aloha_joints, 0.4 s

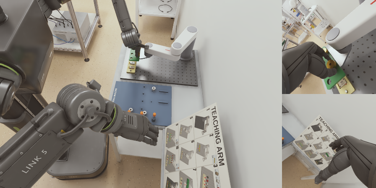R joints 148 79 -130 129 80 -73 51, 443 -302 355, 0 0 -100, 100 0 0, 81, tips 13 -10 103, 18 89 104, 3 90 105, -11 90 102, -24 88 86. L joints 108 35 -140 111 70 -80 153, 478 264 120, 1 -1 -100, -27 -96 0, 12, tips 12 -22 104, 13 -58 105, 6 -36 61, -8 -34 55, -18 -33 49. Torso joints 766. Base. Camera 439 -487 807, 5 57 -82, 100 -5 2
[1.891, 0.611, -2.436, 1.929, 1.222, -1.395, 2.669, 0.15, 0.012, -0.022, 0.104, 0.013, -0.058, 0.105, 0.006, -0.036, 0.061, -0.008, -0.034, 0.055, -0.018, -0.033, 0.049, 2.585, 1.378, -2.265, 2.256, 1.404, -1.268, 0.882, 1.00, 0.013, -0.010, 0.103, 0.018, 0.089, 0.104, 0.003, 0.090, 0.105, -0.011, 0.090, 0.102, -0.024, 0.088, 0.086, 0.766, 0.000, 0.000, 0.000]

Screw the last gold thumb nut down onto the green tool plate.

[1.949, 0.877, -2.519, 2.141, 0.674, -1.087, 2.078, 0.00, 0.013, -0.034, 0.101, 0.014, -0.048, 0.103, 0.006, -0.036, 0.056, -0.009, -0.034, 0.051, -0.017, -0.035, 0.045, 2.584, 1.377, -2.265, 2.257, 1.403, -1.266, 0.883, 1.00, 0.013, -0.010, 0.103, 0.018, 0.089, 0.104, 0.003, 0.090, 0.105, -0.011, 0.090, 0.102, -0.024, 0.088, 0.086, 0.767, 0.000, 0.000, 0.000]
